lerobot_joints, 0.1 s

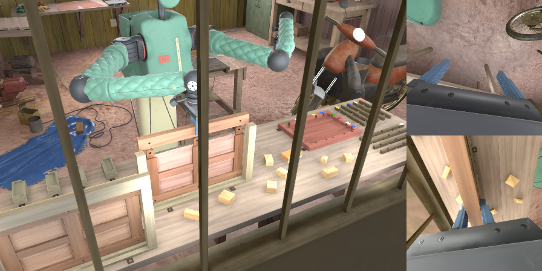R joints 92 41 -80 88 90 -101 -39, 876 -243 319, 0 -1 -100, -100 8 0, 26. L joints 87 15 79 124 86 101 41, 247 768 282, 0 0 -100, 0 100 0, 110. Torso joints 666. Base. Camera 1906 -812 1038, -73 43 -54, 51 86 0
{"right_j1.pos": 91.8, "right_j2.pos": 41.3, "right_j3.pos": -79.8, "right_j4.pos": 87.7, "right_j5.pos": 90.2, "right_j6.pos": -101.4, "right_j7.pos": -38.7, "right_grip.pos": 24, "left_j1.pos": 87.0, "left_j2.pos": 15.3, "left_j3.pos": 79.5, "left_j4.pos": 124.0, "left_j5.pos": 86.3, "left_j6.pos": 101.4, "left_j7.pos": 40.7, "left_grip.pos": 100, "t1.pos": 666.3, "forward.pos": 0.0, "left.pos": 0.0, "turn_left.pos": 0.0}

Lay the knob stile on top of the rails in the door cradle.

{"right_j1.pos": 91.6, "right_j2.pos": 41.2, "right_j3.pos": -79.8, "right_j4.pos": 87.4, "right_j5.pos": 90.1, "right_j6.pos": -101.2, "right_j7.pos": -39.0, "right_grip.pos": 0, "left_j1.pos": 87.0, "left_j2.pos": 15.3, "left_j3.pos": 79.5, "left_j4.pos": 124.0, "left_j5.pos": 86.3, "left_j6.pos": 101.4, "left_j7.pos": 40.7, "left_grip.pos": 100, "t1.pos": 666.4, "forward.pos": 0.1, "left.pos": 0.0, "turn_left.pos": 0.0}
